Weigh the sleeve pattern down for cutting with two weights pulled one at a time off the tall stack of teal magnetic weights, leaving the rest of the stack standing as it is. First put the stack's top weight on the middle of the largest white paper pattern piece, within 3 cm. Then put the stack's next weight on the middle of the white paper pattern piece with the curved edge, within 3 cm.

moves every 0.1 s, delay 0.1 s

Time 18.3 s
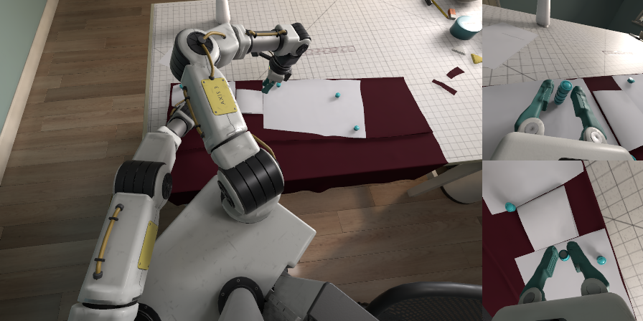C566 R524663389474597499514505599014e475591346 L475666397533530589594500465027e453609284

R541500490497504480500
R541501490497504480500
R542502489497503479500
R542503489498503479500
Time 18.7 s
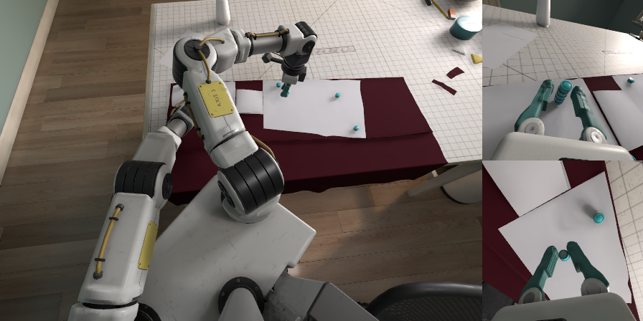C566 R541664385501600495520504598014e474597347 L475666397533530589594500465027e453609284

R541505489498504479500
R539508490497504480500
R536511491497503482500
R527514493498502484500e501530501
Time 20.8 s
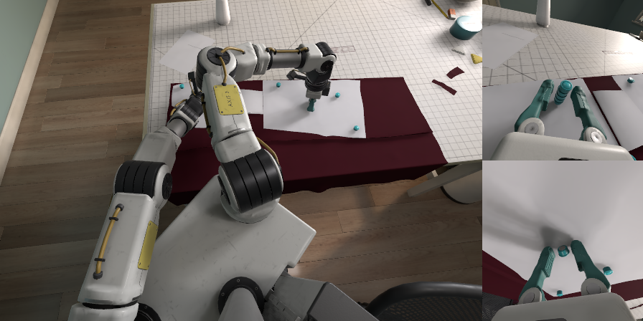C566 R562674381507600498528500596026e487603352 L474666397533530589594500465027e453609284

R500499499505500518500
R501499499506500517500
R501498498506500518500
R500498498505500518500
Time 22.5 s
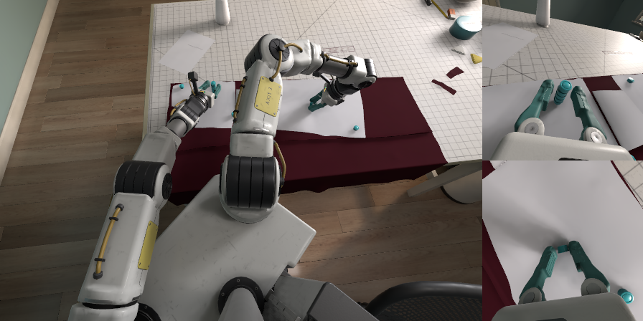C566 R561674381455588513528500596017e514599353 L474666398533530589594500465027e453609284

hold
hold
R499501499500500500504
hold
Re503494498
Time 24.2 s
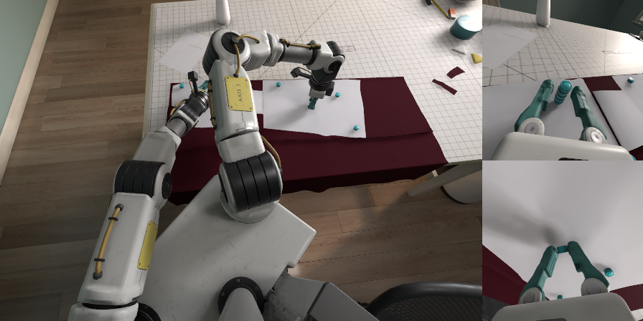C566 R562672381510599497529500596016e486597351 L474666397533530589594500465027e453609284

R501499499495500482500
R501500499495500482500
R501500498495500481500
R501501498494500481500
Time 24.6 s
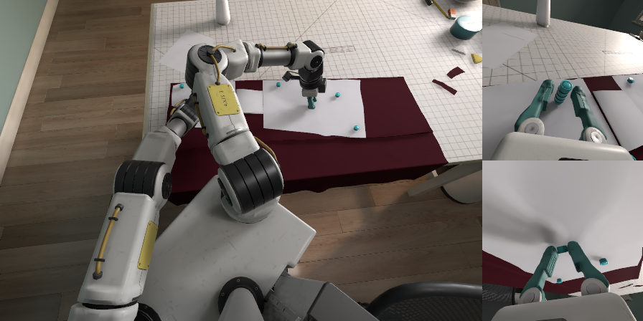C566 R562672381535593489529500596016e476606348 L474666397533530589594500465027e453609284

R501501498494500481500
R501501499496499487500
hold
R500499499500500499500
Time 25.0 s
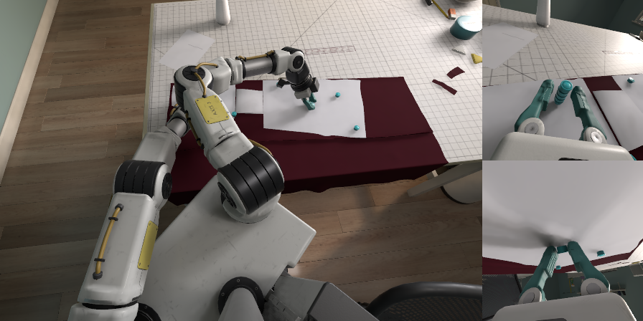C566 R563673380555582484528500596016e470614345 L475666397533530589594500465027e453609284

hold
hold
R500499498500500500511
hold
hold
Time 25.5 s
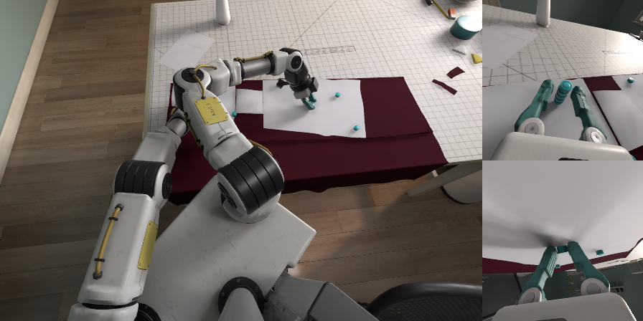C566 R562673380555582484528500596016e470614345 L475666397533530589594500465027e453609284

R500499499
hold
hold
R496490500501500502500 L500500498
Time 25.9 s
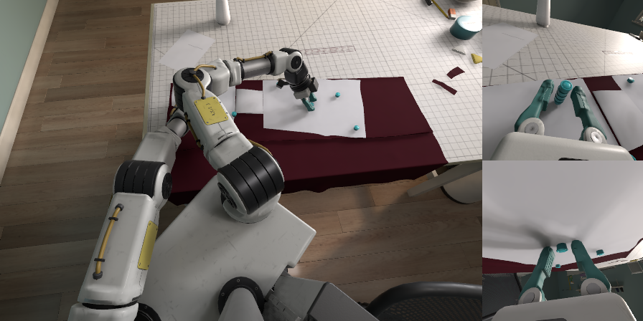C566 R562673380555582484528500596027e470614345 L475666397533530589594500465027e453609284

R491481501501499504500
R483478502502499507500 L500501498499500500500
R475479503502498509500e493480496 L500502498
R466481506502498512500e490480493 L500502498499500501500
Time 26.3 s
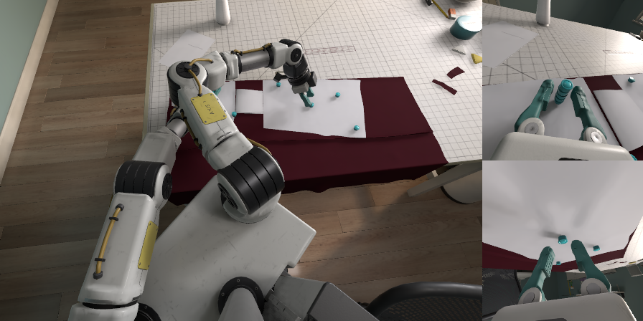C566 R556665382548587487526500596027e467606344 L474667397533531589594500465027e453610284

R459483507502498513500 L500502498
R453485508503498515500 L500502498
R449487509503498516500 L500501498500500500492
R446489509503497517500
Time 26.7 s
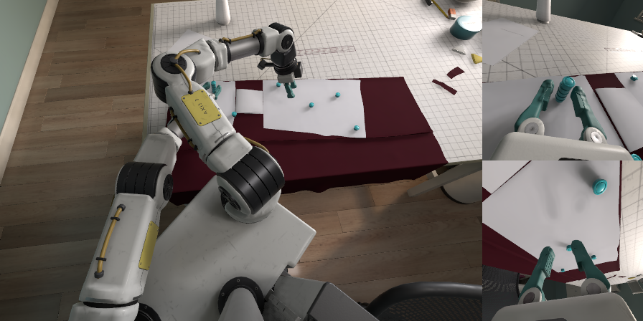C566 R537659386530595492523501597027e462597339 L474668397533532589594500465027e453611284

R444491509503497517500 L501499498
R443492509503498518500
R442493510503498518500
R441494510504497518500e495486489 L500499498
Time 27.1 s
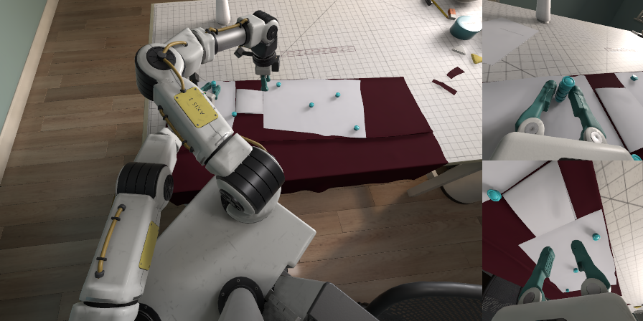C566 R513656390506600497519502598027e459588333 L475668398533532589594500465019e453611284

R443496509504497517500
R446497508503497517500
R449498507503497516500
R454500506503498514500
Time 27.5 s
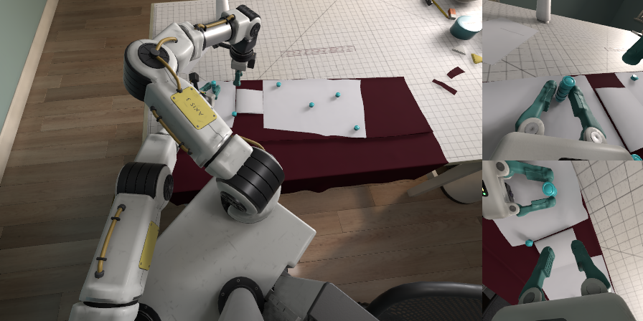C566 R491655394484599501514501599027e457583329 L475668398533532589594500465019e453611284

R459503505503498513500
R465506504502498511500
R472508504502499509500
R481511502501499506500
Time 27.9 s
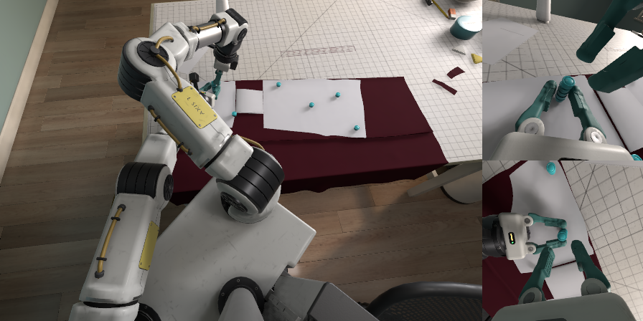C566 R476657396469595503512500599027e457582328 L475668397533532589594500465019e453611284

R490513500501500504500
R496512499
R499508499
hold
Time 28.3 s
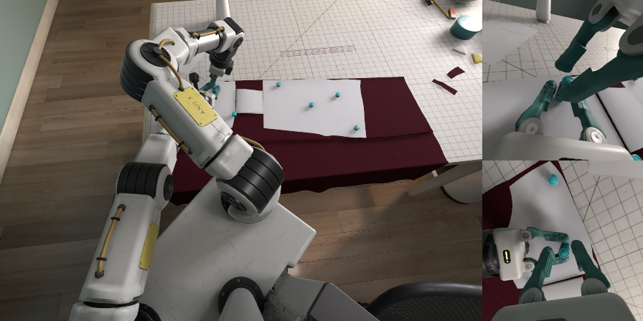C566 R473663397466594504512500599027e457584329 L475668397533532589594500465019e453611284

R500500498
hold
hold
R500499499
R500499499500500500495
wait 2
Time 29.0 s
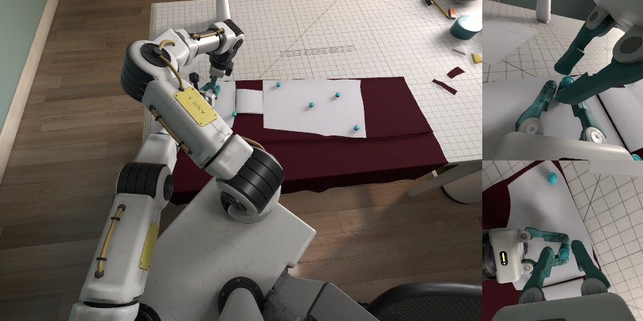C566 R473663397466594504512500599027e457584329 L475668397533532589594500465019e453611284

hold
hold
hold
R501499499500500500488
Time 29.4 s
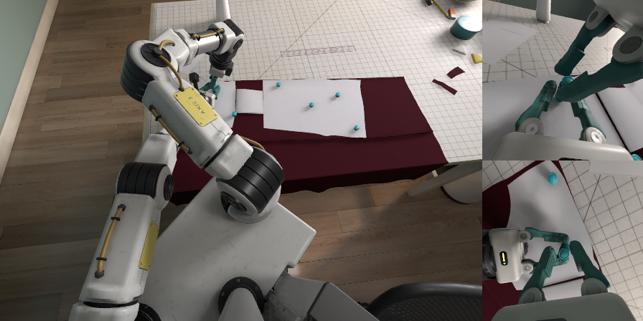C566 R473663397466594504512500599022e457584329 L475668397533532589594500465019e453611284

hold
hold
R500499498
R501499498
R502499498
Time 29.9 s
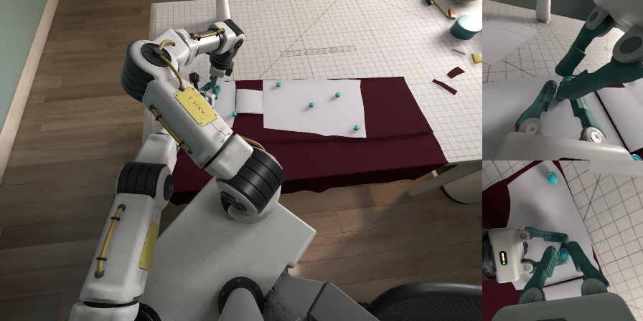C566 R474663396466594504511500599016e457584330 L475668397533532589594500465020e453611284

R504498498
R506498498
R507498498
R508498498
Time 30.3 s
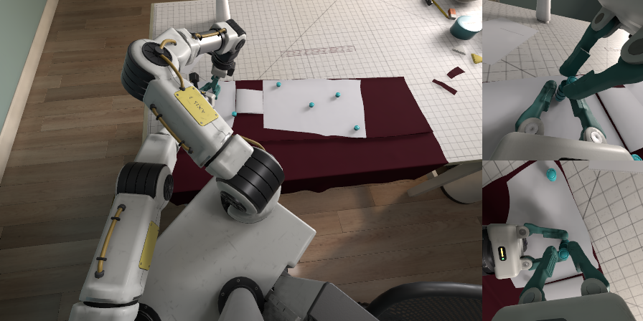C566 R476663396466594504512500599016e458584330 L475668397533532589594500465019e453611284

R509497498
R509496497
R508496497
hold
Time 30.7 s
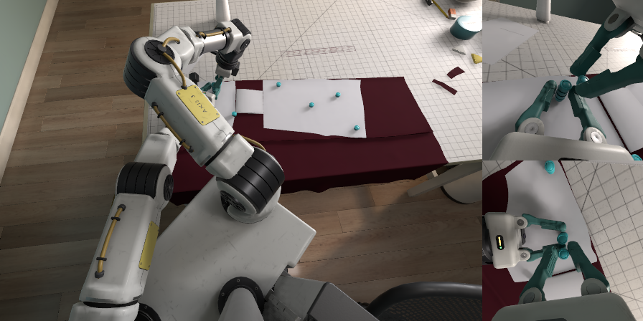C566 R479662396466594504512500599016e459583331 L475668397533532589594500465019e453611284

hold
hold
L500499498500500500515
hold
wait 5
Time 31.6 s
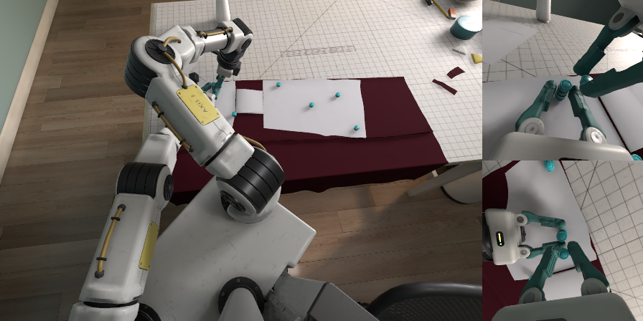C566 R479662396466594504512500599016e459583331 L475668397533532589594500465019e453611284

hold
hold
hold
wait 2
Le494501499
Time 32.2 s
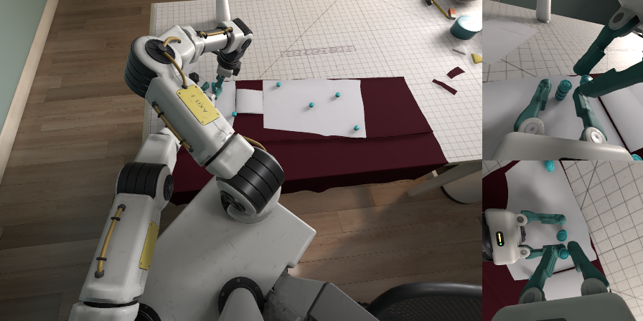C566 R479662396466594504512500599016e459583331 L475668397533532589594500465034e453611284

R500498499e498504501
R501495497 L497497491e492487500
R501491494e499501499 L494496480e491472500
R497490488500504500500e495491490 L488491469500500500500
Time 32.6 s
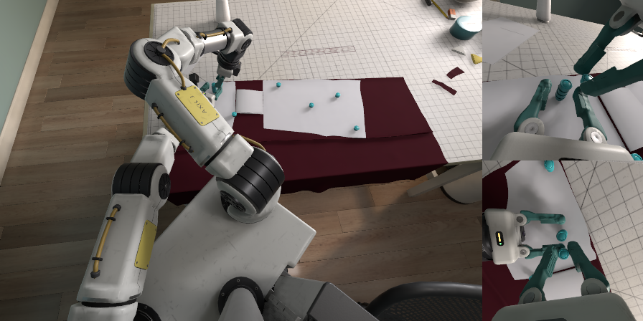C566 R480661395466594504512500599016e458583330 L474668395533532589594500465034e450605284

R491492482500509499500e490489482 L483489460
R483500479500513499500 L479488453
R476509480500515499500 L475487450
R474517487500516499500 L474486450
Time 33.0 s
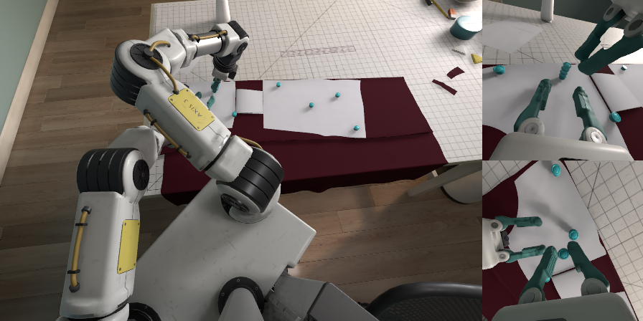C566 R475660389467594509525500597016e452580321 L466664379533532589594500465034e446586281

R476521493500516499500 L474487452
R481522497500514500500 L477489458e496472486
R488519500500510500500 L481490467e504480490
R494515501501505500500 L490493480e505489494
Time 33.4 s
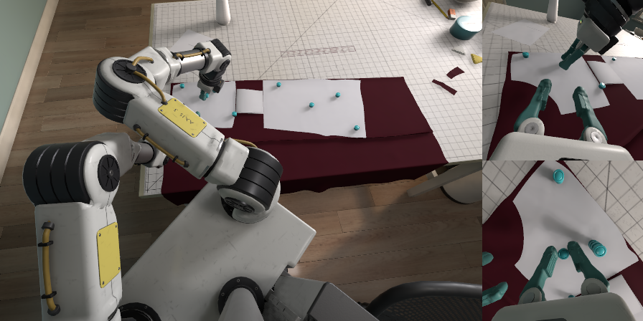C566 R466669387471595514545500589016e449584317 L457660360533532589594500465034e445573275

R498510500501502500512 L496497492
R500505499
hold
hold
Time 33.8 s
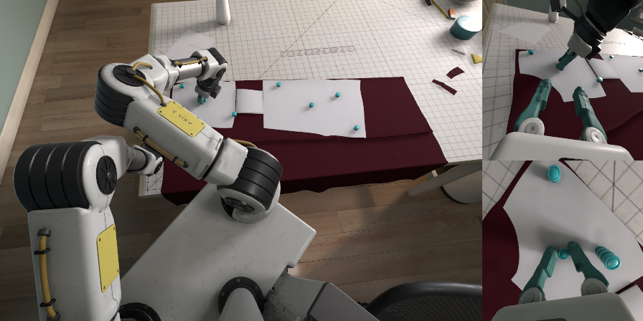C566 R465673387471594516548500588016e448585318 L455659357533532589594500465034e445573274

hold
hold
hold
hold
R500489498
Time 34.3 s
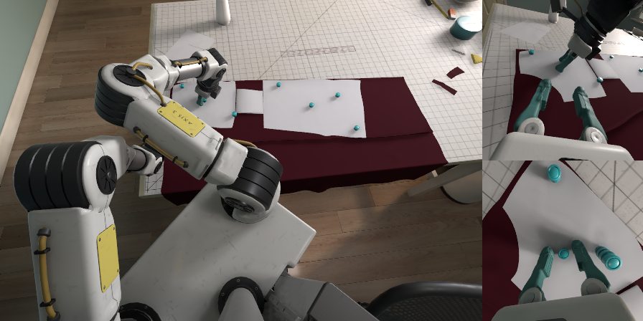C566 R465673387471594516548500588028e448585318 L455659357533532589594500465034e445573274

R501478498
R503467497
R506461496
R509457494
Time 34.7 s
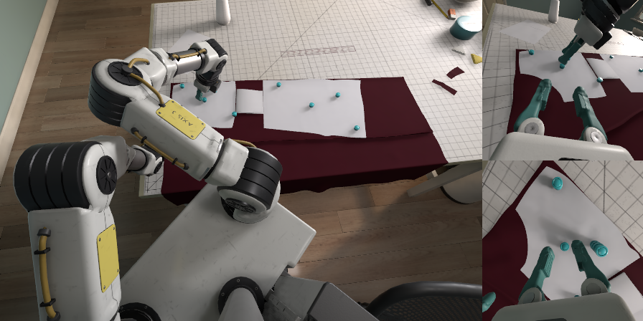C566 R466661386471594516548499588028e449578314 L455659357533532589594500465034e445573274

R511456493499500500518e505482488
R512461492
R511470492
R507483495
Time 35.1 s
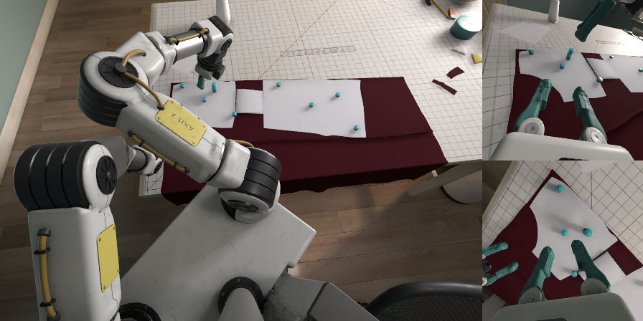C566 R470646384471594516548500588031e451571309 L455659357533532589594500465034e445573275

hold
hold
hold
hold
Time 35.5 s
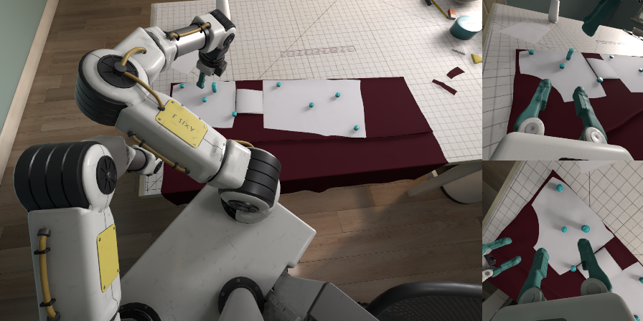C566 R471644383471595515548500588046e452571309 L454659357533532589594500465034e445573274

hold
hold
hold
hold
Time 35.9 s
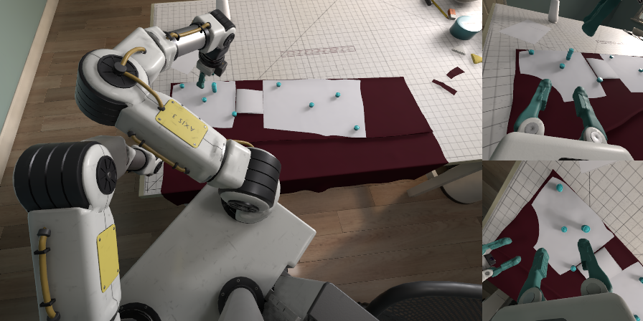C566 R471644383471595515548500588046e452571309 L454659357533532589594500465034e445573274

hold
hold
hold
hold
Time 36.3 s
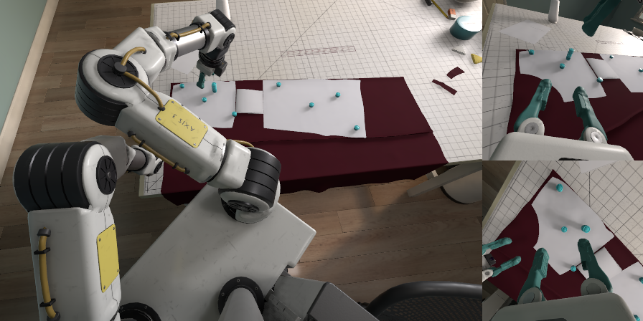C566 R471644383471595515548500588046e452571309 L454659357533532589594500465034e445573274

done
